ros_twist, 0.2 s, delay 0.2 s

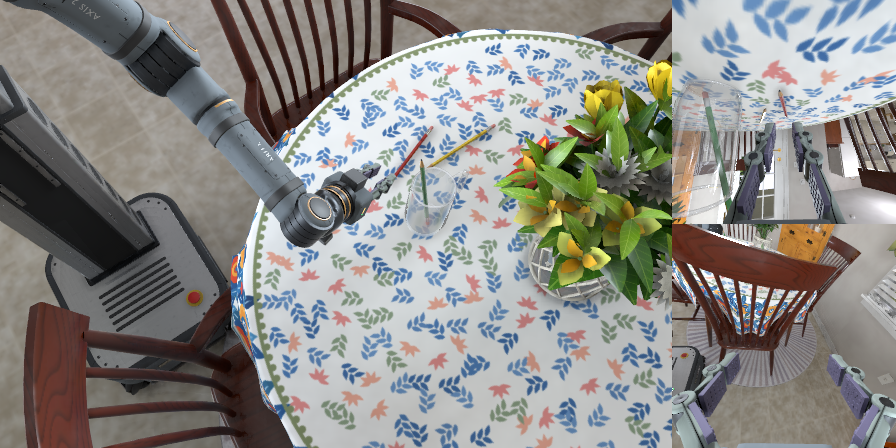R 599 -325 263, 30 82 -48, 95 -20 26, 106. L 358 555 72, -22 78 -59, -96 -27 -1, 22. Camera 716 248 997, -33 19 -93, 56 83 -3

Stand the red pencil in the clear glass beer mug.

right_twist: {linear: {x: 0.000, y: 0.000, z: 0.000}, angular: {x: 0.00, y: 0.00, z: 0.00}}
right_gripper: {position: 0.106}
left_twist: {linear: {x: -0.020, y: 0.046, z: -0.103}, angular: {x: 0.00, y: 0.00, z: 0.00}}
left_gripper: {position: 0.032}
